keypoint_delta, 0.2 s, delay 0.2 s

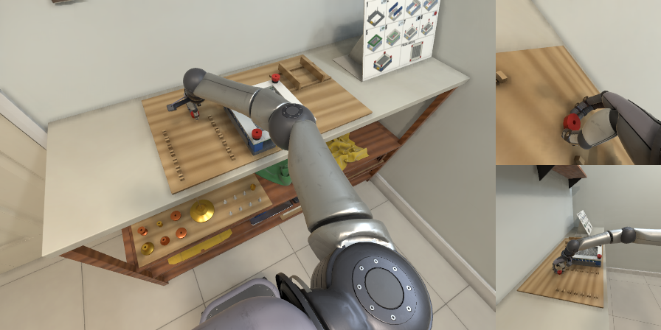R -186 511 569, 0 100 0, -45 0 89, 25, tips 13 19 104, 20 57 105, 5 57 105, -8 34 55. Base. Head -27 56. Camera 1416, 0 83 56, 100 0 0

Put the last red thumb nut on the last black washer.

R500500500493500515508500485t500511497i499495499m500496499r500500498 B500500500
